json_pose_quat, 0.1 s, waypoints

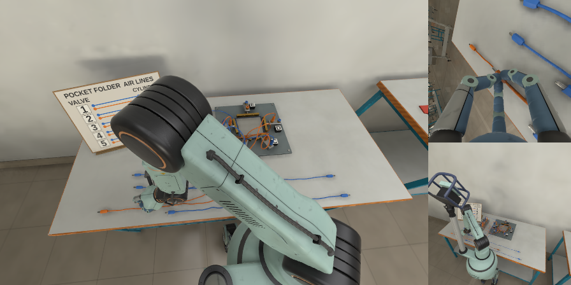R 189 489 845, 3 71 -71, -2 -71 -71, 1, tips 0 -4 143, 10 3 145, -10 3 145. Base. Head -5 60. Camera 36 205 1551, 50 -4 -87, -9 -100 0
{"arm": {"position": [0.189, 0.489, 0.845], "rotation": [0.383, -0.923, 0.016, -0.007], "gripper": 0.001, "thumb": [0.000, -0.004, 0.143], "index": [0.010, 0.003, 0.145], "middle": [-0.010, 0.003, 0.145]}, "base": [0.000, 0.000, 0.000], "head": [-0.087, 1.046]}

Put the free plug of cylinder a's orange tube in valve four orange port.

{"arm": {"position": [0.195, 0.469, 0.869], "rotation": [0.385, -0.923, 0.008, -0.007], "gripper": 0.000, "thumb": [0.000, 0.004, 0.138], "index": [-0.007, -0.004, 0.134], "middle": [0.008, -0.004, 0.134]}, "head": [-0.094, 1.041]}
